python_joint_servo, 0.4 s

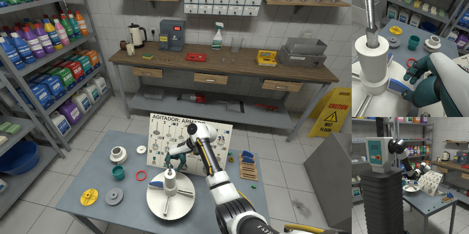R joints 22 8 82 50 -95 -44, 463 -149 163, -28 22 -94, 55 83 3, 15, tips 15 32 124, 24 62 126, 6 62 125, -10 41 66, -21 39 59. Torso joints 455. Base. Head -18 42. Camera 71 -29 845, 71 -23 -67, -31 -95 0
arm.servo_j([0.384, 0.141, 1.429, 0.880, -1.653, -0.765])
arm.gripper.move(0.015)
arm.move_thumb(0.015, 0.032, 0.124)
arm.move_index(0.024, 0.062, 0.126)
arm.move_middle(0.006, 0.062, 0.125)
arm.move_ring(-0.010, 0.041, 0.066)
arm.move_little(-0.021, 0.039, 0.059)
torso.move(0.455)
base.move(0.000, 0.000, 0.000)
head.move(-0.313, 0.734)

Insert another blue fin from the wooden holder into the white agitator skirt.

arm.servo_j([0.390, 0.275, 1.561, 0.899, -1.720, -0.401])
arm.gripper.move(0.016)
